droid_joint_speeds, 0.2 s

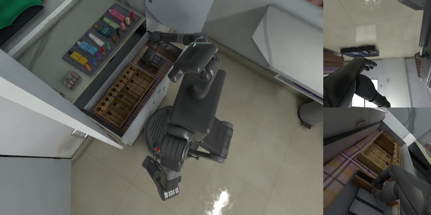R joints 14 52 -23 71 100 -68 -96, 372 -384 590, 0 7 -100, 20 98 7, 1, tips 15 38 125, 25 53 126, 7 54 124, -10 40 62, -21 40 56. L joints -10 35 -42 70 50 -110 47, -105 310 546, -92 -21 34, 40 -45 80, 96, tips 15 12 123, 21 -106 124, 4 -106 125, -13 -107 122, -28 -104 102. Torso joints 222. Base. Camera 117 309 1815, 4 -30 -95, -94 -34 7

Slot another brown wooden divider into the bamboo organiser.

[-0.11, 0.21, 0.10, 0.39, 0.05, -0.01, 0.27, 1.00, 0.000, 0.000, 0.000, 0.000, 0.000, 0.000, -0.002, -0.005, -0.002, 0.000, 0.000, -0.005, -0.002, -0.002, -0.006, 0.00, 0.00, 0.00, 0.00, 0.00, 0.01, 0.00, 0.00, 0.000, 0.000, 0.000, 0.000, 0.000, 0.000, 0.000, 0.000, 0.000, 0.000, 0.000, 0.000, 0.000, 0.000, 0.000, 0.001, 0.000, 0.000, 0.00]
